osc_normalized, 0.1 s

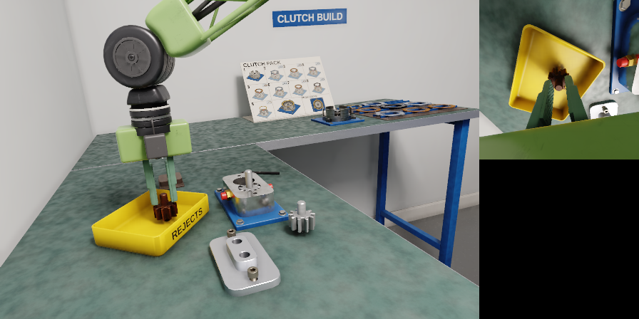R 1079 77 38, 0 0 -100, -93 -37 0, 22. Base. Camera 886 571 260, 11 -95 -29, -99 -9 -8

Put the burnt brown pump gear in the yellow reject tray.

[0.000, 0.000, 0.000, 0.000, 0.000, 0.000, 0.54, 0.000, 0.000, 0.000]
